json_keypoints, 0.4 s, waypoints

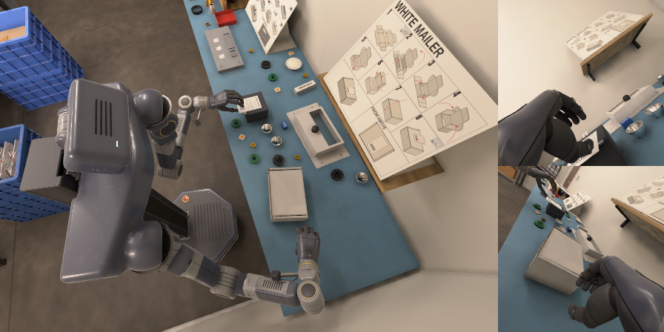R 518 -226 918, 9 30 -95, 27 91 31, 31, tips 15 24 125, 21 70 125, 4 70 125, -12 71 121, -28 73 109. L 365 391 919, 81 -4 -59, -59 5 -81, 34, tips 15 -23 125, 21 -71 126, 4 -71 125, -13 -72 122, -27 -74 109. Base. Camera 341 -281 1824, 3 38 -93, 99 -14 -2
{"right": {"points": [507.8, -261.6, 1031.6, 511.3, -249.2, 909.6, 525.2, -202.5, 925.5], "thumb": [15.3, 23.7, 124.7], "index": [20.7, 70.2, 125.3], "middle": [4.0, 69.7, 125.3], "ring": [-12.1, 70.9, 121.3], "little": [-27.9, 72.6, 109.4]}, "left": {"points": [267.8, 395.8, 989.3, 349.1, 392.7, 897.1, 380.5, 389.9, 940.4], "thumb": [14.8, -22.7, 124.6], "index": [21.0, -71.3, 125.7], "middle": [4.2, -71.4, 125.0], "ring": [-12.5, -72.1, 121.7], "little": [-27.1, -74.3, 108.8]}, "base": [0.0, 0.0, 0.000]}

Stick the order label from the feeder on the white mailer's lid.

{"right": {"points": [507.9, -261.8, 1031.5, 511.4, -249.5, 909.4, 525.4, -202.6, 925.4], "thumb": [15.4, 23.1, 124.0], "middle": [4.0, 69.9, 125.3], "ring": [-12.1, 71.2, 121.4], "little": [-27.8, 72.3, 109.4]}, "left": {"points": [227.2, 399.0, 962.8, 309.4, 411.6, 872.2, 340.0, 415.6, 916.6], "thumb": [14.9, -22.4, 124.6], "index": [20.9, -71.6, 126.0], "middle": [4.2, -71.5, 125.4], "ring": [-12.6, -72.3, 121.7], "little": [-27.2, -74.5, 108.8]}, "base": [-0.1, 0.0, 0.000]}
